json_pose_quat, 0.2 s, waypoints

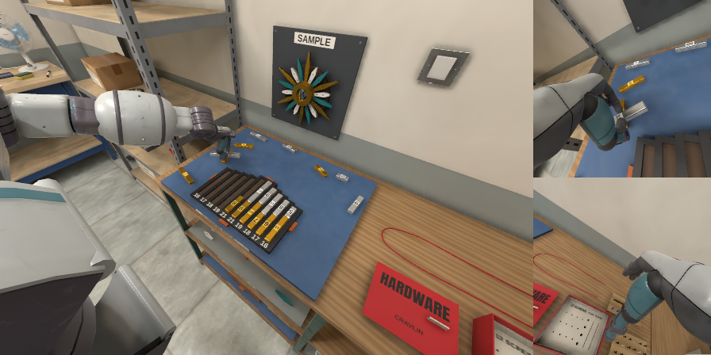R 556 -414 320, 0 0 -100, 100 0 0, 119, tips 21 -14 152, 30 130 154, 6 130 155. L 606 630 75, 3 2 -100, -83 -56 -4, 5, tips 24 -40 133, 27 -74 136, 9 -55 79. Base. Head 39 44. Camera 167 51 620, 56 45 -70, 63 -78 0
{"right": {"position": [0.556, -0.414, 0.320], "rotation": [0.000, -0.707, -0.707, -0.001], "gripper": 0.119, "thumb": [0.021, -0.014, 0.152], "index": [0.030, 0.130, 0.154], "middle": [0.006, 0.130, 0.155]}, "left": {"position": [0.606, 0.630, 0.075], "rotation": [0.018, -0.882, 0.471, -0.007], "gripper": 0.005, "thumb": [0.024, -0.040, 0.133], "index": [0.027, -0.074, 0.136], "middle": [0.009, -0.055, 0.079]}, "base": [0.000, 0.000, 0.000], "head": [0.678, 0.774]}

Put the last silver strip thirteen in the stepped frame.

{"left": {"position": [0.593, 0.582, 0.075], "rotation": [0.018, -0.748, 0.663, -0.018], "gripper": 0.000, "thumb": [0.025, -0.046, 0.131], "index": [0.028, -0.069, 0.133]}}
